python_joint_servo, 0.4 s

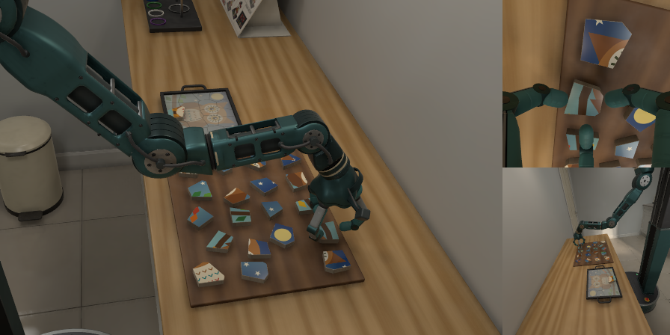R joints -6 34 67 -12 -62 -161, 629 34 36, 0 0 -100, -98 19 0, 49, tips 0 -33 138, 29 16 137, -28 16 137. Torso joints 746. Base. Camera 346 -717 809, 12 77 -63, 99 -9 7
arm.servo_j([-0.097, 0.586, 1.163, -0.206, -1.084, -2.816])
arm.gripper.move(0.049)
arm.move_thumb(0.000, -0.033, 0.138)
arm.move_index(0.029, 0.016, 0.137)
arm.move_middle(-0.028, 0.016, 0.137)
torso.move(0.746)
base.move(0.000, 0.000, 0.000)

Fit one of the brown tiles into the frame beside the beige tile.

arm.servo_j([-0.098, 0.585, 1.153, -0.212, -1.069, -2.810])
arm.move_index(0.028, 0.016, 0.137)
arm.move_middle(-0.028, 0.016, 0.138)
